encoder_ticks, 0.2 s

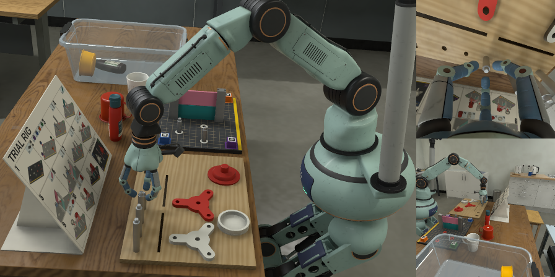R joints -22 39 81 -5 50 -50, 517 224 71, 0 0 -100, 25 97 0, 30, tips 0 -23 146, 20 12 146, -20 12 146. Torso joints 204. Base. Camera 416 1236 862, -5 -85 -52, -100 0 8
1792,2496,2969,1991,2616,1478,30,0,-23,146,20,12,146,-20,12,146,204,0,0,2048

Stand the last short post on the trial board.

1794,2508,2971,1993,2604,1478,30,0,-23,146,20,12,146,-20,12,146,204,0,0,2048
